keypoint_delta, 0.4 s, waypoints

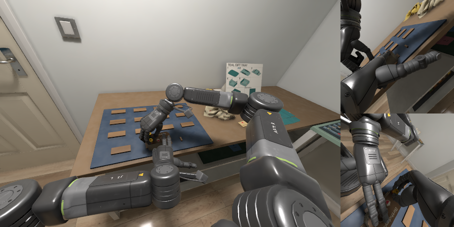R -41 398 313, -6 100 -5, -78 -7 -63, 9, tips 15 35 123, 24 58 125, 5 59 124, -10 41 63, -21 40 57. L 29 463 255, -1 97 23, 4 23 -97, 96, tips 120 -16 56, 26 -148 91, 3 -160 93, -9 -30 77, -19 -32 72. Base. Head -38 30. Camera 468, 7 62 78, 99 -11 0

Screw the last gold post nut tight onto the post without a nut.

R502500493495500494499502529t502519493i498489496m500491496r500500496l500500498 L500503501500498495499503496t500500500i504501502m504503505r500500501l502500501 B500500500
